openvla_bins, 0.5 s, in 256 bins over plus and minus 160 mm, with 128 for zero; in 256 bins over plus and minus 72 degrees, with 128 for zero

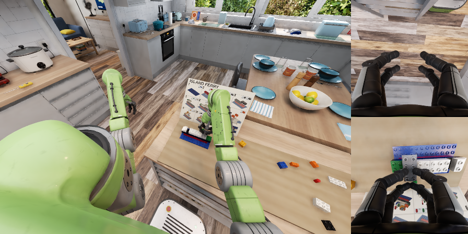R 186 82 710, -2 66 75, -90 -34 27, 6, tips 18 -8 147, 18 14 147, -18 7 146, -18 -4 146. L -294 -12 734, 0 66 75, -42 68 -60, 43, tips 18 30 146, 18 -29 146, -18 -30 146, -18 30 147. Base. Camera 687, 0 -66 -75

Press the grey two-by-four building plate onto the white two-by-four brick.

128 135 134 128 128 128 0 128 130 126 128 125 126 128 124 126 128 131 126 128 128 128 128 128 128 88 128 128 128 128 128 128 128 128 128 128 128 128 128 128 128
